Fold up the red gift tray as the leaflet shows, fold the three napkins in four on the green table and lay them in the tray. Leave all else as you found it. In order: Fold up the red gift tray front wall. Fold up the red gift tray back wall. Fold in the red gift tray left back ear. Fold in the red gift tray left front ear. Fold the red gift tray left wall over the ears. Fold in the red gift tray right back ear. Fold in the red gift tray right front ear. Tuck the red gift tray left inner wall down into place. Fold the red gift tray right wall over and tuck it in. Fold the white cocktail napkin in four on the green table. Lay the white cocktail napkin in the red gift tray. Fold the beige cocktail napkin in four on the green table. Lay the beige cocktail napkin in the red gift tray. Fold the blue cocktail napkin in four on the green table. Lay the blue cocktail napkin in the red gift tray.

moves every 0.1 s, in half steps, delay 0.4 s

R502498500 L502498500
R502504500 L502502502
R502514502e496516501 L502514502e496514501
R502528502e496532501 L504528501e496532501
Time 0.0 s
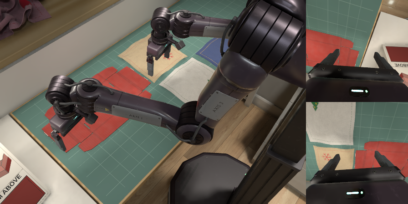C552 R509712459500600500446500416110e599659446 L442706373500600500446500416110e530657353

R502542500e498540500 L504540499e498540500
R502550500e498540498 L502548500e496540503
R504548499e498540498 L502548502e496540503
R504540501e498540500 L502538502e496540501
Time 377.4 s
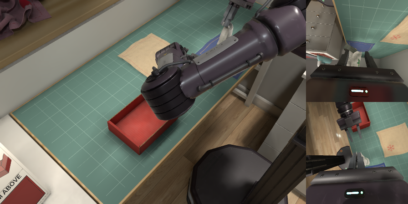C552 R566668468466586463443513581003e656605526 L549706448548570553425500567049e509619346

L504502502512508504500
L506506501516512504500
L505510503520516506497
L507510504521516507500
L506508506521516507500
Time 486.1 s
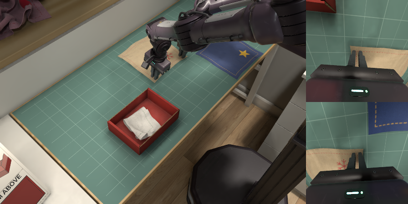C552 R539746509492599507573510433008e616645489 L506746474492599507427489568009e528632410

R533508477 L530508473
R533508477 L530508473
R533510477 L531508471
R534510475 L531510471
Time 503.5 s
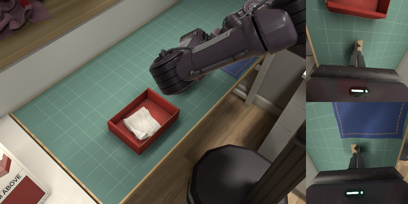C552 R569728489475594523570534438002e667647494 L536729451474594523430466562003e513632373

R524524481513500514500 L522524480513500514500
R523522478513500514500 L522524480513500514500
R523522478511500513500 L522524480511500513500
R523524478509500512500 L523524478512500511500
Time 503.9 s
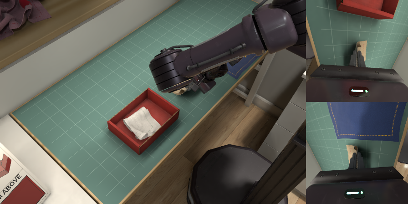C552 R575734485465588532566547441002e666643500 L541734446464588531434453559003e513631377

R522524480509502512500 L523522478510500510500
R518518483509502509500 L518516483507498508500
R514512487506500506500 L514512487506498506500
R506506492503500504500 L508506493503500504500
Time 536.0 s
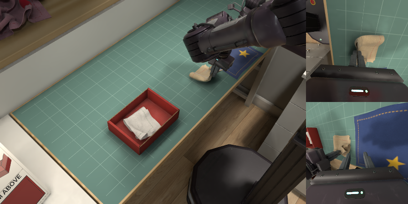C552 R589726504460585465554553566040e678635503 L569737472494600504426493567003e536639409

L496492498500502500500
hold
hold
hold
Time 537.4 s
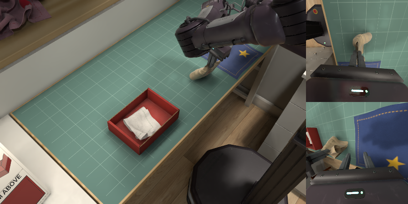C552 R589726504460585465554553566040e678635503 L564724473496600502435495576003e530635409

L469472477499528497500e462456491
L468474471499528497500e460454485
L465476468501528498500e461454479
L464478465501530498500e463460471
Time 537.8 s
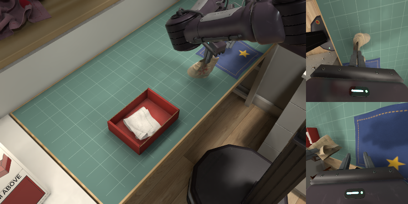C552 R589726504460585465554553566040e678635503 L557715470497600503451496587003e520625407

L462480461501532498500
L460482460502534496500
L459484458502532496500
L467490464501526498500
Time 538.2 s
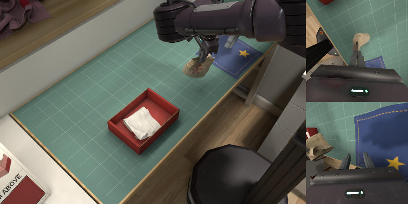C552 R589726504460585465554553566040e678635503 L551710465499600503468497595003e513617404

L476494473501520498500
L488498484500512500500
L498498495500504500500
hold
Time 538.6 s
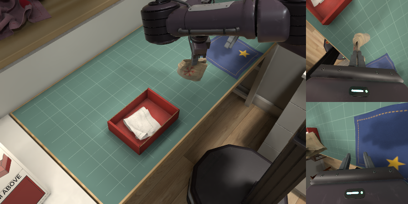C552 R589726504460585465554553566040e678635503 L541706455502600504495496600003e505610392

hold
L499500497
hold
hold
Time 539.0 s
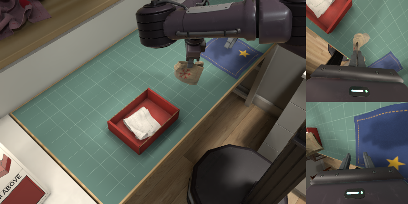C552 R589726504460585465554553566040e678635503 L539706453503600504503496600003e504610390

hold
hold
L491496491502508501500
L482494483502516501500
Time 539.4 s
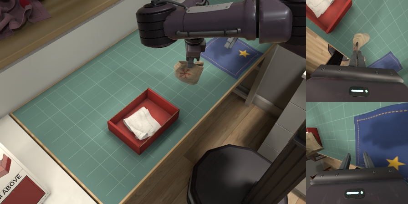C552 R589726504460585465554553566040e678635503 L539706453503600504503496600003e504610389

L471492473502524501500
L463490467502530501500
L460490465502532501500
L460492465502530501500
L461494463503528499500
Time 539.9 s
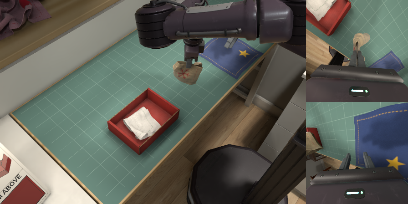C552 R589726504460585465554553566040e678635503 L537705452503600505509495600003e503608387

L459496462503526499500
L458496464502524501500
L459496462502524501500e497482464
L460498460503522499500e498480462
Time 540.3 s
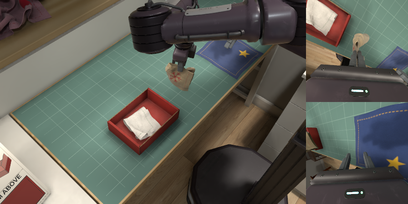C552 R589726504460585465554553566040e678635503 L528703445503600505532494595003e500604378

L456500458503520499500
L456502458503520499500
L456502458504518500500
L460502460504514500500
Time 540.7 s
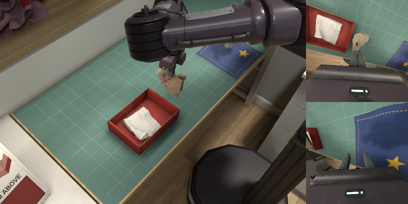C552 R589726504460585465554553566040e678635503 L517703435504600506551492586003e499599366

L464502462503510499500
L470506468503506499500
L475512475503502499500
L480522478
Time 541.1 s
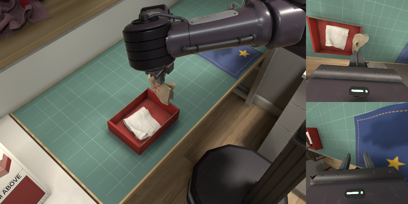C552 R589726504460585465554553566040e678635503 L509703428506600508562490578003e499597358

L484528480504500497500
L490526485
L494520490
L498510495
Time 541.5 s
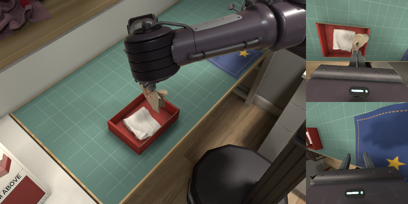C552 R589726504460585465554552566040e678635503 L501705421507599509566488574003e501597351

L502502496
hold
hold
hold
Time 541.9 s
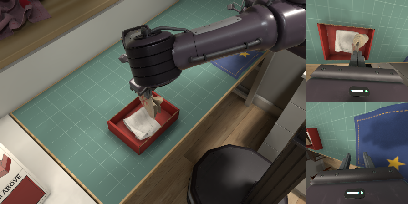C552 R589726504460585465554552566040e678635503 L498711418509599511565486574003e501599350

hold
L502500501
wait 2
L503498499
hold
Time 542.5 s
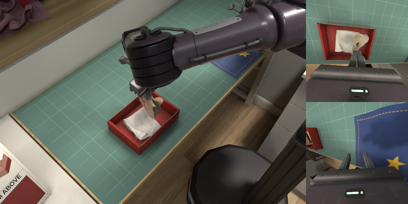C552 R589726504460585465554552566040e678635503 L498711417508599511565486574003e501599350

hold
hold
hold
hold
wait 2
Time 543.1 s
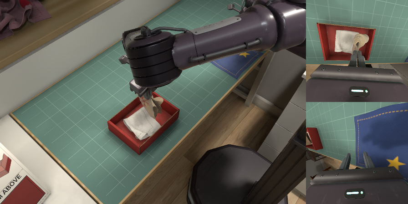C552 R589726504460585465554552566040e678635503 L499711418508599511565486574003e501599350

L503506499505500496500
L503512499508500493500
L503520499509500491500
L504524497512500491500
L502526496512502491500
L497524494511500492500
L491522488511500492500
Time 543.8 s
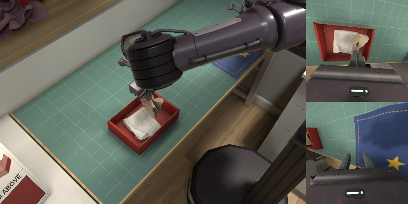C552 R589726504460585465554553566040e678635503 L499714418513598515564480574003e502600349

L487520482508500493500
L484520480508500493500
L485520478508500493500
L485520481508500493500
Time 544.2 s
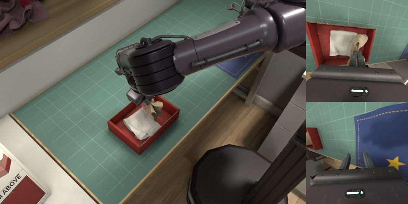C552 R589726504460585465554552566040e678635503 L498719417519596523563470572003e503602348

L487520482508500493500
L487520482508500493500
L487522482508500493500
L488522484508500493500
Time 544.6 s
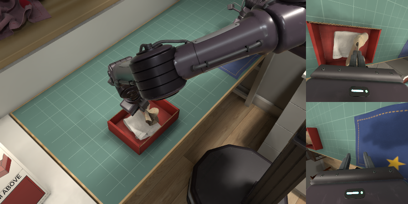C552 R589726504460585465554552566040e678635503 L494724413524593529561462569003e503604347

L490520485507500495500
L490520485506500497500
L490520485504500497500
L491522486504500497500
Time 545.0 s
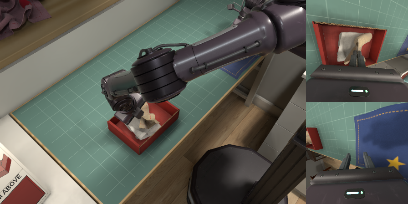C552 R589726504460585465554552566040e678635503 L491730409530589535559454566003e504609348

L491520488504500497500
L494516490
L497512494501500498500
L500506496
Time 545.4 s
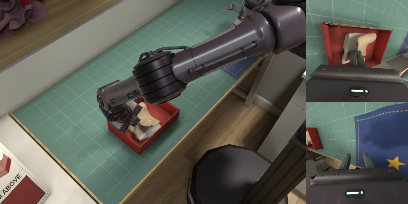C552 R589726504460585465554552566040e678635503 L488734406533587538558450565003e505612350

L501500498
hold
hold
L501498498499500502510
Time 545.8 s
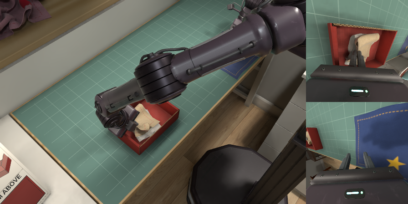C552 R589726504460585465554552566040e678635503 L487738404534585539557448564003e505616353

L499498497498500504518
L500496496495500504500
L500496496493500505500
L501498498495500504500
L502498501495500504500
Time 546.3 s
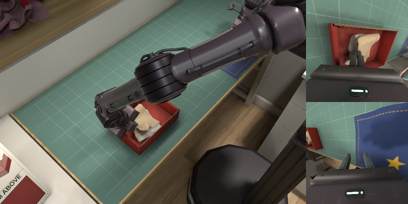C552 R589726504460585465554552566040e678635503 L486738404533586538557449564003e505615353

L501498498
L499498497496500503500
L497498494494500506500
L496494491491500509500
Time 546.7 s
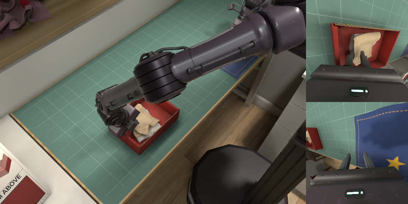C552 R589726504460585465554552566040e678635503 L486738403530589535559454567021e505614352

L491490486487500511500e492480502
L490484485486500513500
L491478486489500512500
L493474487491500509500
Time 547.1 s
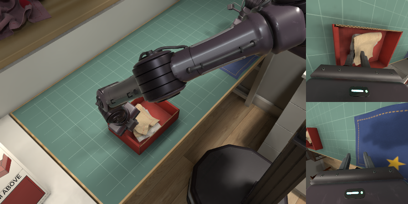C552 R589726504460585465554552566040e678635503 L485737402526592530561460569021e504612352

L495468488493500505500
L496464491494500506500
L501462494496500507500
L509460496498500508506
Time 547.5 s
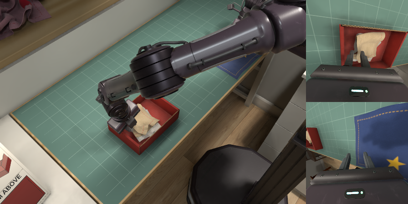C552 R589726504460585465554553566040e678635503 L483734400519596523563470571021e503608350

L522460496502500513500
L533460497505500516510
L533466497505498516500
L525476500505498512500
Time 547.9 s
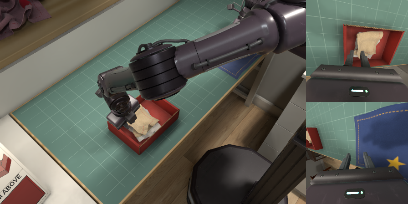C552 R589726504460585465554552566040e678635503 L482726398514597519565476573021e503602345

L515488501503500506500
hold
hold
hold
